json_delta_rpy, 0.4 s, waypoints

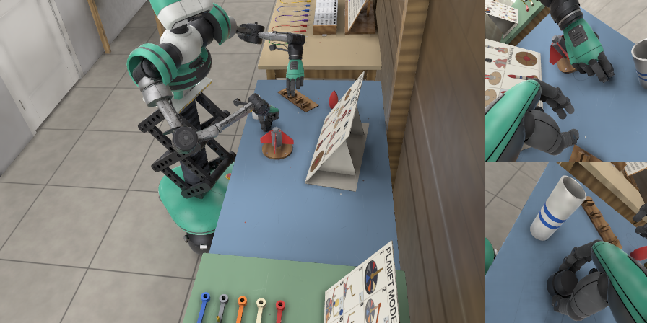R 385 71 20, 1 0 -100, -12 99 0, 36, tips 15 21 124, 24 72 125, 6 72 125, -10 40 65, -22 39 58. L 438 226 121, 0 0 -100, -35 94 0, 23, tips 15 -28 124, 24 -66 125, 6 -66 125, -10 -40 66, -22 -39 60. Base. Camera 1163 -1250 1193, -43 61 -67, 86 50 -10

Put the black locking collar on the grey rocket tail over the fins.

{"right": {"position": {"x": 5.3, "y": -5.5, "z": 34.5}, "grip": 0.22, "thumb": {"thumb_x": 1.1, "thumb_y": 17.7, "thumb_z": -4.2}, "index": {"index_x": -1.0, "index_y": -9.9, "index_z": -2.0}, "middle": {"middle_x": -0.5, "middle_y": -8.0, "middle_z": -3.0}, "ring": {"ring_x": 0.0, "ring_y": -0.2, "ring_z": -4.1}, "little": {"little_x": 0.9, "little_y": 0.6, "little_z": -3.9}}, "left": {"rotation": {"roll": -0.2, "pitch": 0.2, "yaw": 0.0}, "thumb": {"thumb_x": 0.1, "thumb_y": 0.2, "thumb_z": 0.0}, "index": {"index_x": 0.0, "index_y": -0.1, "index_z": 0.0}, "middle": {"middle_x": 0.0, "middle_y": -0.1, "middle_z": 0.0}, "ring": {"ring_x": 0.0, "ring_y": 0.0, "ring_z": 0.2}, "little": {"little_x": 0.2, "little_y": 0.0, "little_z": 0.0}}, "base": {"forward": 0.1, "left": 0.7, "turn_left": 0.0}}
